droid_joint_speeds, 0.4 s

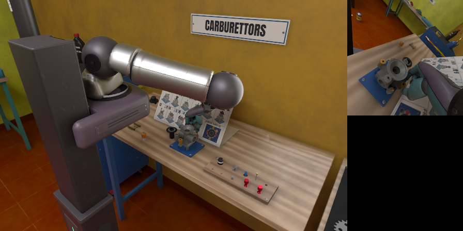R joints 66 101 66 91 -62 63 -93, 436 -51 66, 0 0 -100, -25 97 0, 2, tips 11 34 124, 17 59 125, 7 44 73, -10 40 66, -21 40 59. Torso joints 913. Base. Camera -316 -592 657, 66 58 -48, 65 -76 -2

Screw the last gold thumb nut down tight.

[0.00, 0.00, 0.00, 0.00, 0.00, 0.00, 0.00, 0.88, -0.007, -0.048, 0.010, -0.007, 0.046, 0.009, 0.000, 0.000, 0.000, 0.000, 0.000, 0.000, 0.000, 0.000, 0.000, 0.000, 0.000, 0.000, 0.000]
